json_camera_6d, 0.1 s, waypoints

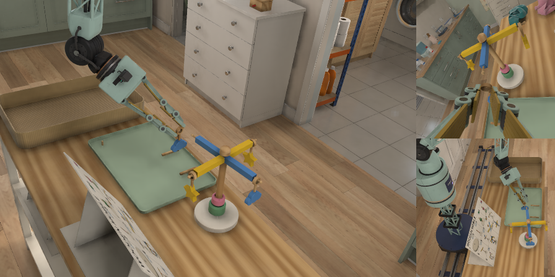R -101 -37 1260, 73 65 22, -65 76 -9, 23. Camera 946, 9 -81 -58
{"arm": {"position": [-0.101, -0.037, 1.260], "rotation": [0.223, 0.081, -0.971, -0.650, 0.755, -0.086], "gripper": 0.023}}

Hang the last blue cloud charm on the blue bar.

{"arm": {"position": [-0.085, -0.039, 1.254], "rotation": [0.246, 0.042, -0.968, -0.634, 0.762, -0.128], "gripper": 0.015}}
